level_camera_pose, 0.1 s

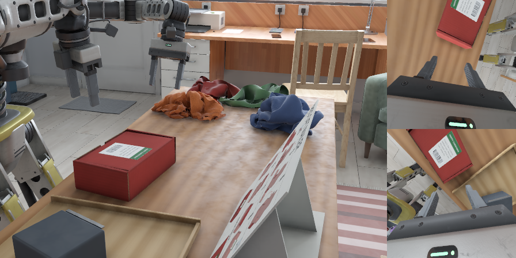R -241 285 954, 6 99 12, 72 5 -70, 66. L -81 333 1246, -16 93 -33, -96 -7 26, 66. Base. Camera 534, 0 35 93, 100 -1 0
R440571488506599512572505430066 L480583562484593467404493526066 B500500500

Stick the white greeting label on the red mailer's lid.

R439568485506599512571505430066
